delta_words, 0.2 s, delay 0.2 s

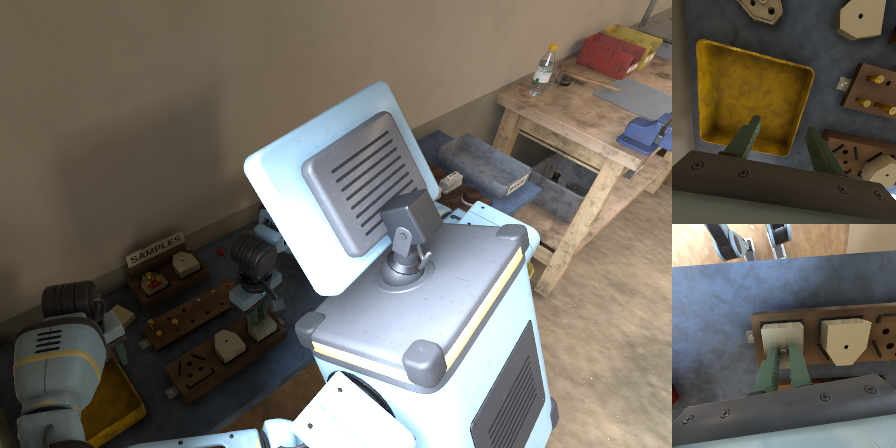R -111 900 644, 0 100 -1, -63 0 -78, 15. L -392 875 489, 1 100 0, 74 0 67, 62. Base. Camera 973, 5 68 73, 100 -7 0

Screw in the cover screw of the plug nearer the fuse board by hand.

R right 0 ccw 51 L right 0
